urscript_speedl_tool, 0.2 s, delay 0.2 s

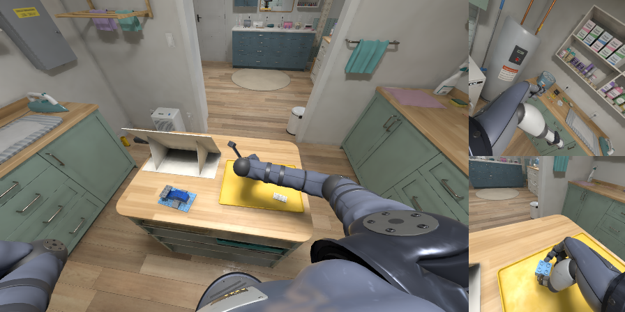R 55 615 510, -28 87 41, 82 0 57, 15, tips 15 25 124, 15 66 125, 6 43 66, -10 40 59, -21 40 54. L -657 136 41, -66 29 69, 71 -4 70, 96, tips 15 12 123, 21 -106 124, 4 -106 125, -13 -107 122, -28 -104 102. Base. Head -23 47. Camera 705, 0 74 68, 100 0 0

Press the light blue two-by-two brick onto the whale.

speedl(in_tool([0.074, -0.207, -0.031, 0.20, 0.00, -0.37]), a=5) # right
rq_move(254) # right
set_thumb([0.000, 0.000, 0.000]) # right
set_index([0.000, 0.000, 0.000]) # right
set_middle([0.000, 0.005, -0.003]) # right
set_ring([-0.005, 0.004, -0.004]) # right
set_little([0.000, 0.000, 0.000]) # right
speedl(in_tool([0.000, 0.000, 0.000, 0.00, 0.00, 0.00]), a=5) # left
rq_move(0) # left
set_thumb([0.000, 0.000, 0.000]) # left
set_index([0.000, 0.000, 0.000]) # left
set_middle([0.000, 0.000, 0.000]) # left
set_ring([0.000, 0.000, 0.000]) # left
set_little([0.000, 0.000, 0.000]) # left
set_base([0.000, 0.000, 0.00])
set_head([0.00, 0.00])
